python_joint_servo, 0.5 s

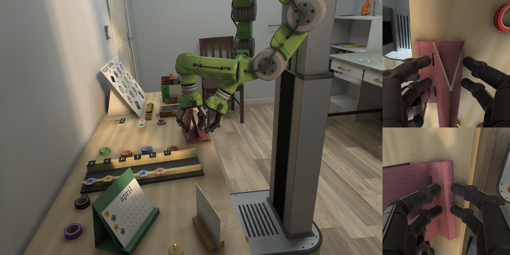R joints -67 -39 23 100 125 84 47, 284 -23 22, 53 3 -85, -85 -4 -53, 13, tips 19 -15 147, 18 15 146, -18 14 146, -18 -15 146. L joints -31 -34 55 74 141 118 -3, 336 41 59, -3 0 -100, 99 10 -3, 45, tips 18 31 146, 18 -30 146, -18 -29 145, -18 32 146. Torso joints 771. Base. Camera 386 1067 503, -4 -92 -40, -100 7 -7
right.servo_j([-1.174, -0.683, 0.400, 1.740, 2.188, 1.464, 0.820])
right.gripper.move(0.013)
right.move_thumb(0.019, -0.015, 0.147)
right.move_index(0.018, 0.015, 0.146)
right.move_middle(-0.018, 0.014, 0.146)
right.move_ring(-0.018, -0.015, 0.146)
left.servo_j([-0.535, -0.591, 0.953, 1.284, 2.464, 2.060, -0.057])
left.gripper.move(0.045)
left.move_thumb(0.018, 0.031, 0.146)
left.move_index(0.018, -0.030, 0.146)
left.move_middle(-0.018, -0.029, 0.145)
left.move_ring(-0.018, 0.032, 0.146)
torso.move(0.771)
base.move(0.000, 0.000, 0.000)

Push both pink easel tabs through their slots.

right.move_middle(-0.018, 0.015, 0.146)
left.servo_j([-0.493, -0.538, 0.976, 1.206, 2.454, 2.149, -0.130])
left.gripper.move(0.049)
left.move_thumb(0.018, 0.033, 0.147)
left.move_index(0.018, -0.033, 0.146)
left.move_middle(-0.018, -0.032, 0.146)
left.move_ring(-0.018, 0.033, 0.146)
